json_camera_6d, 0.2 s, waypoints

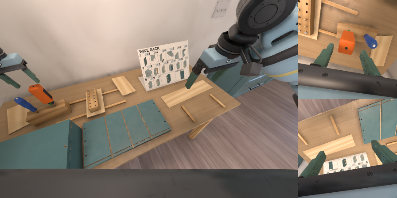R 197 -66 364, -6 51 86, -94 26 -23, 110. L -573 -77 465, 0 64 77, -87 38 -31, 64. Base. Head 0 50. Camera 564, 0 -64 -77
{"right": {"position": [0.197, -0.066, 0.364], "rotation": [0.342, 0.818, -0.462, -0.937, 0.263, -0.228], "gripper": 0.110}, "left": {"position": [-0.573, -0.077, 0.465], "rotation": [0.489, 0.673, -0.555, -0.872, 0.377, -0.311], "gripper": 0.064}, "base": [0.000, 0.000, 0.000], "head": [0.001, 0.873]}

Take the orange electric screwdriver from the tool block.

{"right": {"position": [0.197, -0.066, 0.364], "rotation": [0.342, 0.818, -0.462, -0.937, 0.263, -0.228], "gripper": 0.110}, "left": {"position": [-0.573, -0.064, 0.489], "rotation": [0.470, 0.678, -0.565, -0.883, 0.361, -0.300], "gripper": 0.064}, "base": [0.000, 0.000, 0.000], "head": [0.001, 0.873]}
